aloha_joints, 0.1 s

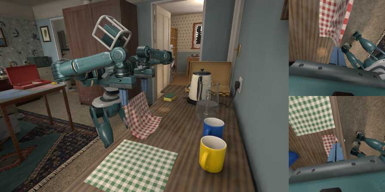R joints 105 39 -89 78 -81 102 -75, 533 -234 172, 2 0 -100, -91 -42 -2, 2. L joints 104 7 -84 81 103 -100 11, 441 -34 171, 0 0 -100, -91 -42 0, 2. Torso joints 320. Base. Camera 1074 -568 413, -73 61 -32, 65 76 -4
[1.820, 0.120, -1.463, 1.409, 1.798, -1.747, 0.187, 0.02, 1.836, 0.680, -1.557, 1.364, -1.411, 1.774, -1.305, 0.01, 0.320, 0.000, 0.000, 0.000]

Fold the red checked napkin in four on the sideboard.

[1.860, 0.110, -1.440, 1.254, 1.801, -1.813, 0.059, 0.00, 1.877, 0.529, -1.550, 1.120, -1.413, 1.834, -1.393, 0.02, 0.320, 0.000, 0.000, 0.000]
